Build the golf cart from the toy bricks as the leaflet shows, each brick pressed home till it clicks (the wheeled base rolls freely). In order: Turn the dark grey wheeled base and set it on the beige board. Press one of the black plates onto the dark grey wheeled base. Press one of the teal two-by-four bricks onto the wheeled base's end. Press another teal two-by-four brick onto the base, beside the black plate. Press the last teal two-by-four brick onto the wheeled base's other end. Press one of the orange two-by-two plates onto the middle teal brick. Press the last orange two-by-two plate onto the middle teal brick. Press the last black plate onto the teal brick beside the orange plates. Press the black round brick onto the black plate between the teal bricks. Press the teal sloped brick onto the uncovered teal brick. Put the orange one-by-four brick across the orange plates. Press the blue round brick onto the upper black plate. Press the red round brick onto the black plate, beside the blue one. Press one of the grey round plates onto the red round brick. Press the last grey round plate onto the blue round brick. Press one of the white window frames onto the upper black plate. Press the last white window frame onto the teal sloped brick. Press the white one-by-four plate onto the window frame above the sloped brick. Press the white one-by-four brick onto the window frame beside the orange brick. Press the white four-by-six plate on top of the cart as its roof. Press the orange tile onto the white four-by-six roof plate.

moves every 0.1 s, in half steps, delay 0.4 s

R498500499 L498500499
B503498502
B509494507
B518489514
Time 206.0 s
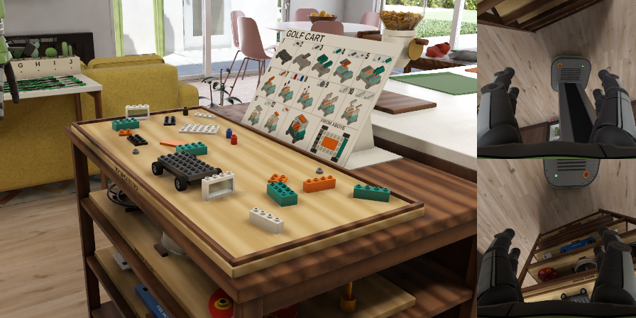C520 R384571452500600500482500598126t518426647i518574647m482574647r482426647e318536424 L366571525500600500518500402126t518574647i518426647m482426647r482574647e294534520

B528483520
B537478527
B545474532
B551470537
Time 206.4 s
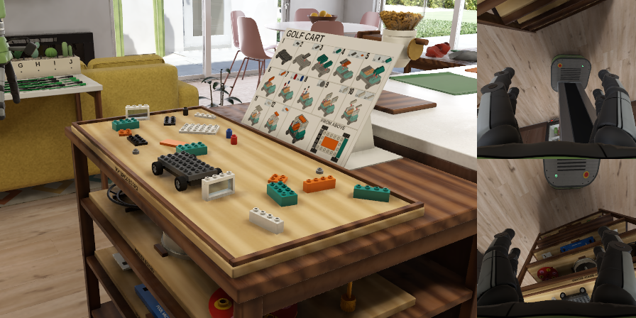C520 R387570453500600500480500598126t518426647i518574647m482574647r482426647e323536423 L368571526501600500520500402126t518574647i518426647m482426647r482574647e297534518

B555468540
B557467542
B559466543
B559465543
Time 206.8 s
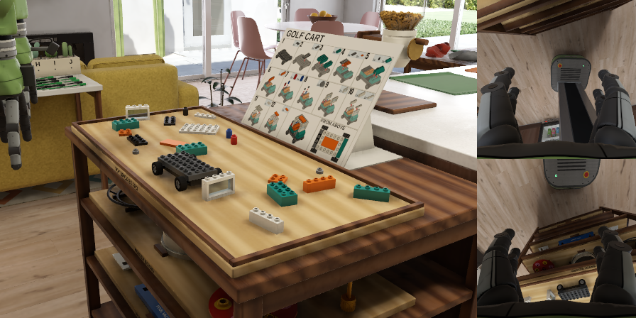C520 R405571454500600500473500596126t518426647i518574647m482574647r482426647e339536420 L381571525500600500527500404126t518574647i518426647m482426647r482574647e308535514

B558467542
B554469540
B549471536
B542474531
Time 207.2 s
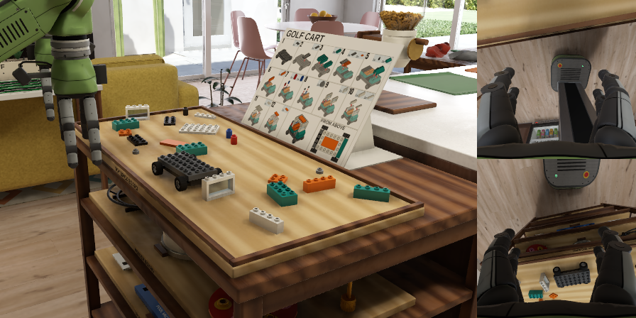C520 R433571460500600500461500592126t518426647i518574647m482574647r482426647e371536418 L400571527500600500539500408126t518574647i518426647m482426647r482574647e328534507

B535479525
B526485519
B517490513
L493498502
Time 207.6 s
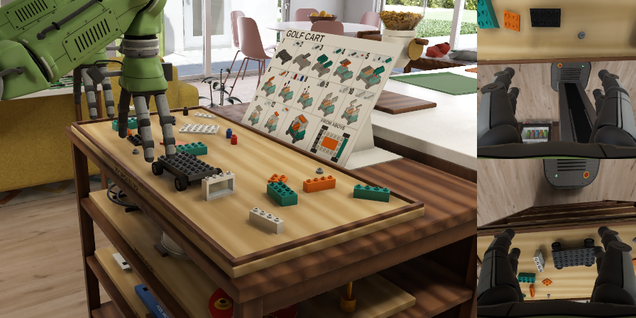C520 R461571469499600500450500587126t518426647i518574647m482574647r482426647e408536420 L420571532500600500550500413126t518574647i518426647m482426647r482574647e353534502

hold
hold
hold
hold
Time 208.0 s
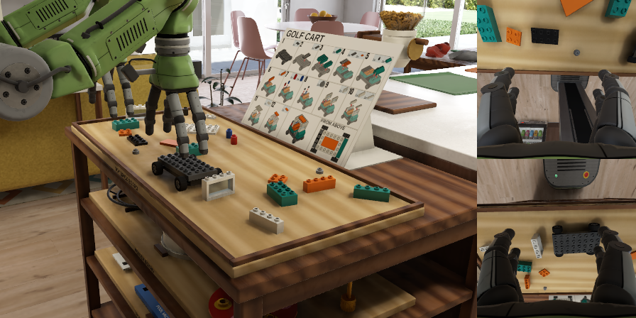C520 R469571473500600500447500585126t518426647i518574647m482574647r482426647e417536421 L425571534500600500553500415126t518574647i518426647m482426647r482574647e359534501

hold
hold
R500498500
hold
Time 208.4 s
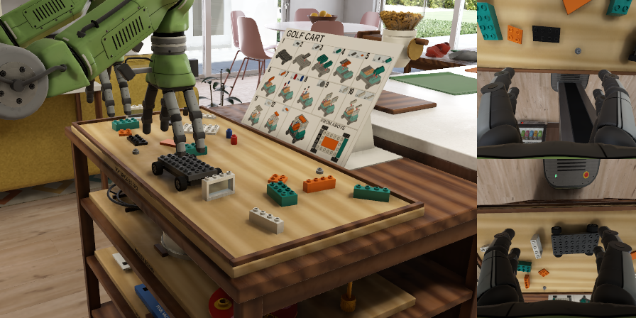C520 R467571472500600500447500585126t518426647i518574647m482574647r482426647e418536421 L424571534500600500553500415126t518574647i518426647m482426647r482574647e360534501

hold
hold
R517500496 L512500519500496500500
R538500491 L526500543500488500500
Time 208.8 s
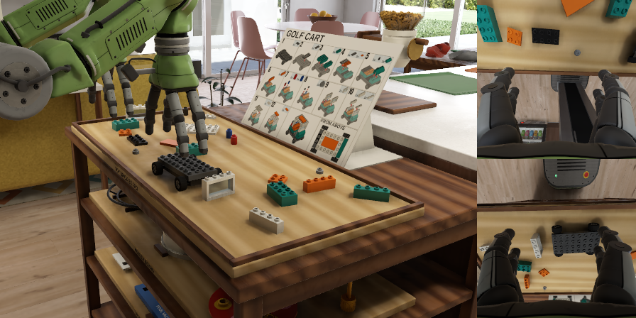C520 R468571473500600500447500585126t518426647i518574647m482574647r482426647e418536421 L425571534500600500553500415126t518574647i518426647m482426647r482574647e360534501

R560500487 L540500566500478500500
R576498485 L550498581500470500500
R586498484 L556498590501466499500
R588498483 L553498587501466499500
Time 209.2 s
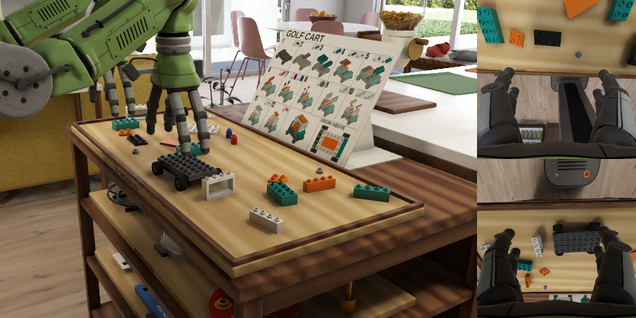C520 R470571472500600500447500585126t518426647i518574647m482574647r482426647e419536422 L426571536500600500555500417126t518574647i518426647m482426647r482574647e361534502

R586500484 L541498570501476499500
R579498482 L528496550503486497500
R560496485 L514496523504492498500
R541496488 L503498508
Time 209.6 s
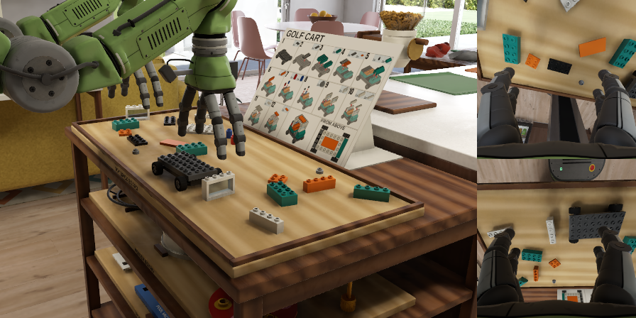C520 R487571469499600500447500585126t518426647i518574647m482574647r482426647e426534427 L437571554499600499572500431126t518574647i518426647m482426647r482574647e375534511

R520498493 L497498500501500499500
hold
R499498499
L499500499
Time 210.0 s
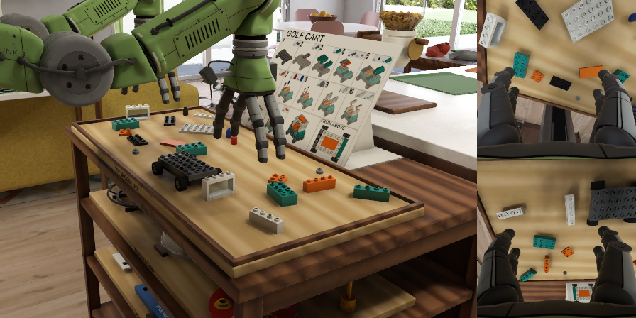C520 R502571466499600500447500585126t518426647i518574647m482574647r482426647e438533431 L442571563499600500579500438126t518574647i518426647m482426647r482574647e384534519

hold
hold
hold
R499498499
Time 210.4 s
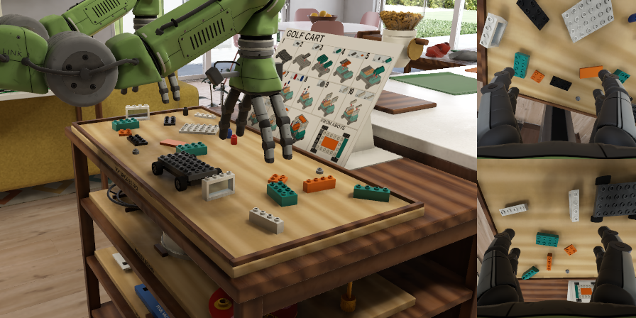C520 R504571466500600500447500585126t518426647i518574647m482574647r482426647e440533432 L442571563500600500579500438126t518574647i518426647m482426647r482574647e384534519

R497496497 L497498497
hold
hold
hold
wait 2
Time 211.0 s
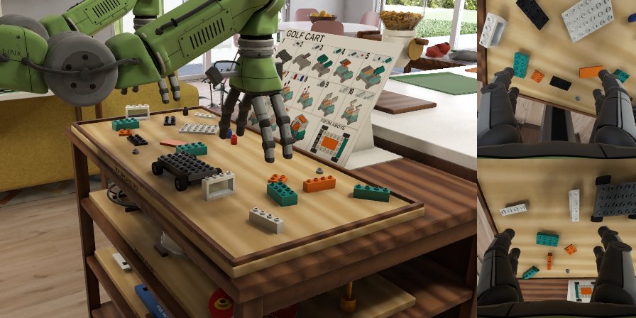C520 R504570466500600500447500585126t518426647i518574647m482574647r482426647e439533432 L442571563500600500578500438126t518574647i518426647m482426647r482574647e384534519

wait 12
R482504511501514499500t500505500i500495500m500495500r500505500 L505506515500476500500t500495500i500505500m500505500r500495500e507498510
R466510523501532499500t500510500i500490500m500490500r500510500e492510500 L511514532500450500500t500489500i500511500m500511500r500489500e519498520
R449516538500556500500t500512500i500489500m500489500r500511500e489504500 L515518543500428500500t500488500i500512500m500512500r500488500e522498526
R440518545500578500500t500510500i500489500m500489500r500511500e485498502 L516518545501412499500t500490500i500511500m500511500r500489500e522498526
R437520545500590500500t500507500i500496500m500496500r500504500 L513520542501404499500t500493500i500511500m500511500r500489500
R440518542501596501500t500504500i500496500m500496500r500504500e477524501 L512518538501404499500t500495500i500511500m500511500r500489500e512510514
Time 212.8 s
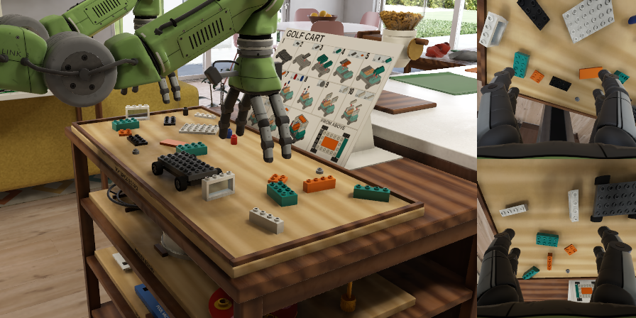C520 R503571466500600500450500587126t518427647i518573647m482573647r482427647e439534432 L443571564500600500582500443126t518573647i518427647m482427647r482573647e385534520

R441518541501596501500t500497501i500495501m500495501r500505501 L513516536501404499500t500495500i500511500m500511500r500489500
R440518542501596501500t500508502i500477501m500477501r500523501e480510501 L514516535500404500500t500494500i500511499m500511499r500489499
R438522547501592501500t500500499i500499499m500499499r500501499 L514516535500404500500t500493500i500511495m500511495r500489495
R440526545501582501500t500508500i500491500m500491500r500509500e482506499 L513516536503404500500t500492500i500512490m500512490r500488490
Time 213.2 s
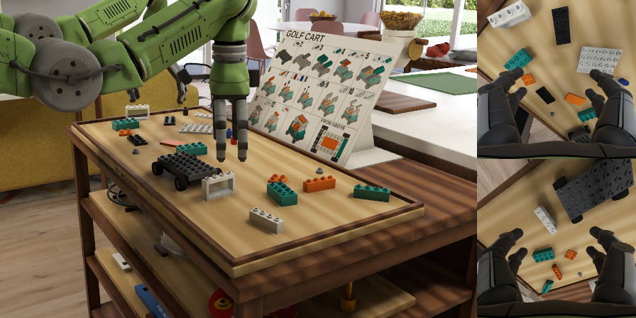C520 R491575475500600499499501600103t518441647i518560647m482560647r482440647e432537432 L446576573500600499600500500102t518559647i518442647m482442647r482558647e390534525

R455528532500556500500t500498498i500511498m500511498r500489498 L512518538503404500500t500491499i500506493m500506493r500494493
R471528517500530500500i500507499m500507499r500493499 L512520538501404499500t500491495i500504493m500504493r500496493
R488518508t500497499 L516528539501406499500t500491491i500502496m500502496r500498496
R496508502503502500500 L516536539501412499500t500494493
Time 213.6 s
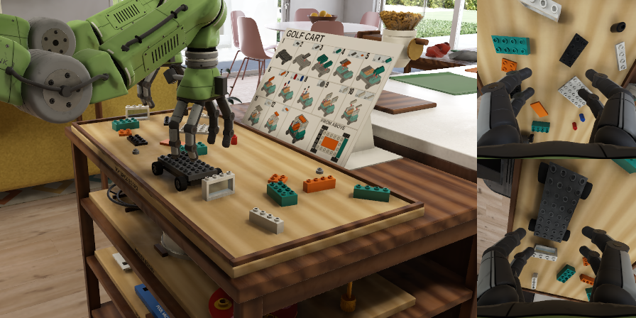C520 R479579485500600500564500577085t518445648i518546648m482546648r482454648e428541432 L449579581500600499576501565081t518552647i518456646m482456646r482544646e394536531

L511540526501442499500t500495493
L503536511501476499500t500497500i500503499m500503499r500497499
L499522501501494499500t500495501i500508498m500508498r500492498
L499506499t500500498i500499500m500499500r500501500
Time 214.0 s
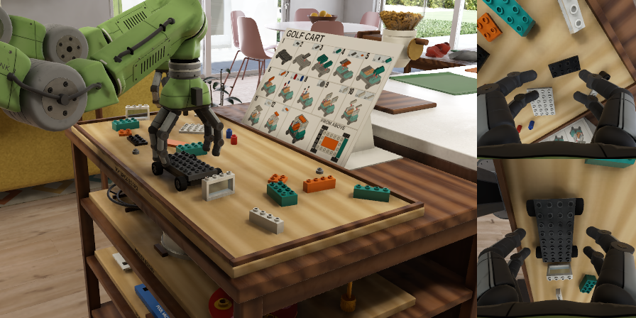C520 R472584490500600499582500557096t518444647i518556647m482556647r482444647e426543432 L452585590500600499516501599061t518540642i518464636m482464636r482536636e399540538

Lt500500497
hold
hold
hold
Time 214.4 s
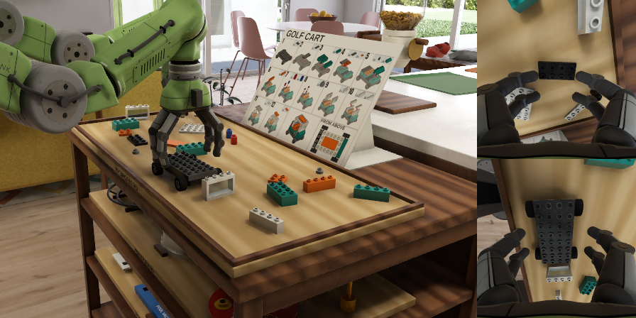C520 R472585490500600500582500557097t518443647i518557647m482557647r482443647e426544432 L454592594500600500489500599049t518534639i518469634m482469634r482531634e400543540

R497508497t500505500i500497500m500497500r500503500e499496499 L501504499
R496516496500502500500t500511500i500491500m500491500r500509500 L501510499500502500500
R497518494t500513500i500488500m500488500r500512500 L501512499
R500516497t500509500i500488500m500488500r500512500 L500510497
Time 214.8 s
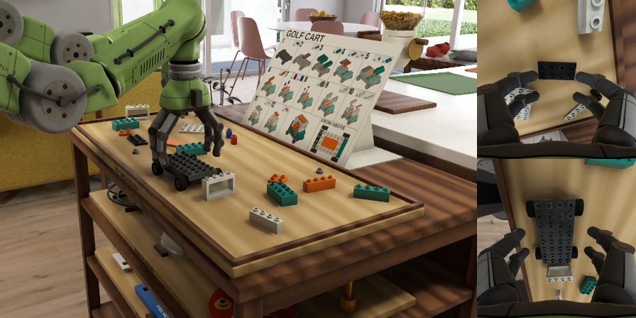C520 R472585490500600500582500557097t518443647i518557647m482557647r482443647e426544432 L454592594500600500489500599055t518535636i518465635m482465635r482535635e400543540

R500514500i500488500m500488500r500512500 L500508497
R499512499t500502500i500488500m500488500r500512500 L499506499
Rt500503500i500488500m500488500r500512500
R498498496t500506500i500488500m500488500r500512500
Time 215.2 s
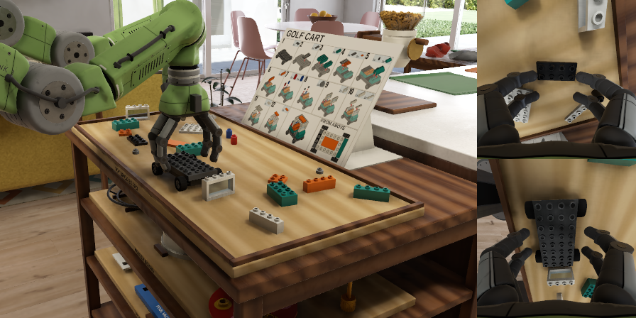C520 R471588490500600500583500556081t518453647i518550646m482550646r482450646e425544431 L455594594500600500490500599055t518535636i518464635m482464635r482536635e400544540

R499480499t500510500i500501500m500501500r500499500
R501460501500496500500t500501500i500499500m500499500r500502500
R516446518500470500500t500512498i500481496m500481496r500520496 Le503508503
R530446533500444500500t500523494i500460487m500461487r500537488 L499500499
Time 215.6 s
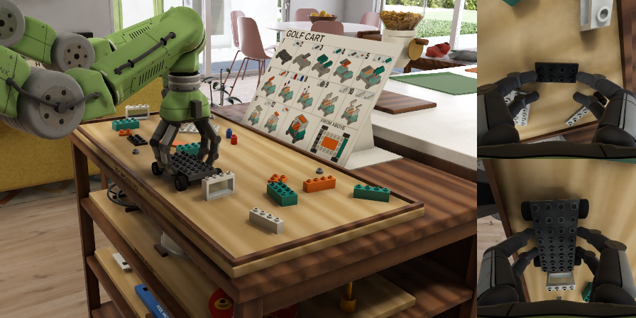C520 R472590490500600500583500556062t518458647i518537647m482538647r482462647e425545431 L455596594500600500490500600055t518535636i518464635m482464635r482536635e400544540

R539460546500422500500t500533490i500451479m500451479r500548480
R545480552500408500500m500453480
R545492552500402500500i500454480
R545498549501402499500r500547481
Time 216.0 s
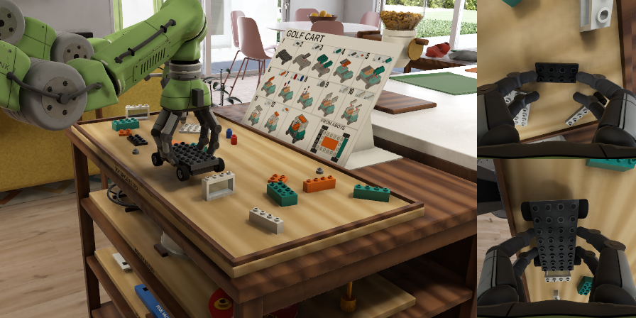C520 R474582492500600500574500567059t518461647i518536647m482537647r482462647e429539435 L454596594500600500490500599055t518535636i518464635m482464635r482536635e400546540

R545502549501402499500e539470546
R543510550503406500500e539472546
R539530546503420500500
R533550535503440497500
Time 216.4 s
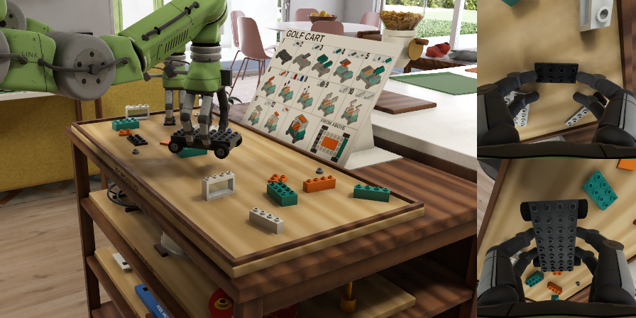C520 R482578502499600499525501597057t518462646i518535646m482536646r482463646e435533444 L455596594500600500490500599055t518535636i518464635m482464635r482536635e400546540

R518552519503466497500
R504542504
R499524499
hold
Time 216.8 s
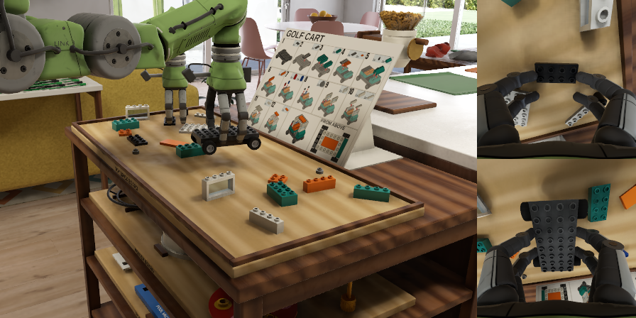C520 R492583514499600499455501589057t518462646i518535646m482536646r482463646e445529455 L455596594500600500490500600055t518535636i518464635m482464635r482536635e400545540

hold
hold
hold
hold
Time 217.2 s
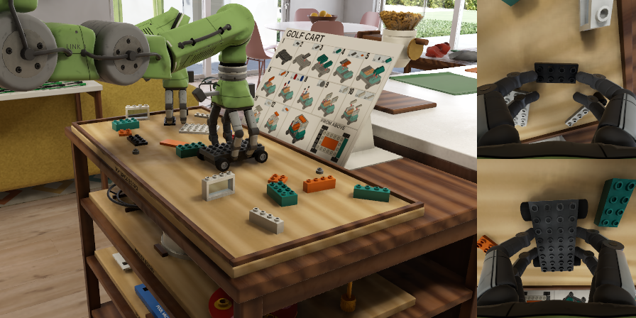C520 R494590516500600499446501584057t518462646i518535646m482535646r482463646e445531456 L455596594500600500490500600055t518535636i518464635m482464635r482536635e400545540

hold
hold
hold
hold
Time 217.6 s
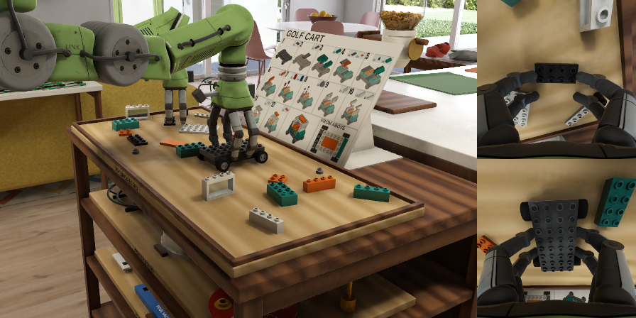C520 R494590516500600500447500585057t518462646i518535646m482535646r482463646e445531455 L455596594500600500490500600055t518535636i518464635m482464635r482536635e400545540

hold
Rt500524494i500463487m500464488r500537488 L500500497t500498497i500503496m500503496r500497496
R498498496t500508499i500487498m500487498r500513498 Lt500491495i500509496m500509496r500491496
Rt500499500i500501500m500501500r500499500 L499502499t500488495i500512496m500512496r500488496
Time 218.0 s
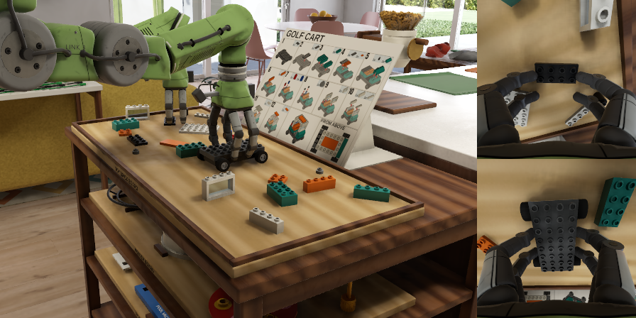C520 R494590516500600500447500585057t518462646i518535646m482535646r482463646e445531455 L455596594500600500490500600055t518535636i518464635m482464635r482536635e400545540

R500498497t500499500i500501500m500501500r500499500 L497502497t500501501i500501501m500511499r500489499
Rt500498500i500501500m500501500r500499500 L498502496m500506499r500494499
R500494497t500498500i500501500m500501500r500499500 L498504496m500505500r500495500
R500478494500496500500t500495500i500506500m500506500r500495500 Lt500498499i500504499m500502499r500498499
R504462487500486500500t500490500i500515500m500513500r500488500 Lt500494499i500508498m500505498r500495498
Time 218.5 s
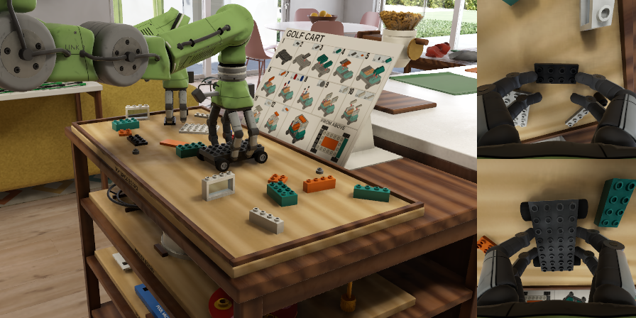C520 R494590516500600500447500585059t518461646i518536647m482537646r482462646e445531455 L455597594500600500490500600053t518533633i518464633m482471631r482529631e400545540

R513462463500456500500t500486500i500517500m500517500r500484500 L499498499
R522470441500426500500t500488500i500515500m500514500r500487500 L499490499t500493496i500509496m500504498r500496498
R524482432499408501500t500493500i500508500e499474466 L498472496i500511496m500503499r500497499e503498503
R523492434499402501500e500482470 L502454489e503500503
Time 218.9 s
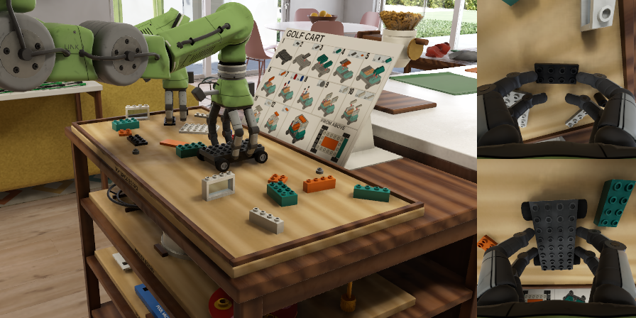C520 R494588515500600500446500584065t518458646i518539647m482539646r482459647e445531455 L455597594500600500490500599055t518535634i518465633m482479631r482521631e400545540

R520498440500400500500 L516446468500496500500t500492497i500513495m500503499r500497499
R517498445500402500500e499510477 L527448444500492500500
R519498447499402499500e502516480 L538464421500490500500t500491498i500515495m500504499r500496499
R518500448499400499500e501516482 L543484409499488501500
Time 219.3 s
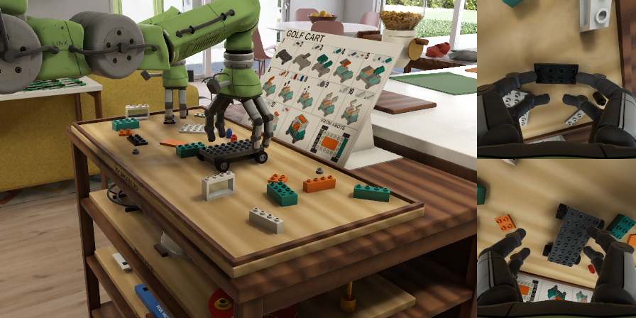C520 R498582505500600500414500550096t518444647i518556647m482556647r482444647e444526449 L454594594500600500490500599054t518535633i518464633m482483628r482517628e400545540

R518498448499400499500e502512483 L545494406499484501500t500489496i500516494m500503498r500497498
R518498448500402500500e502510483 L547496407500482500500
R518498448500402500500e502508483 L545498406500482500500e518498462
R518498448499400499500e502506483 L545498406499482501500
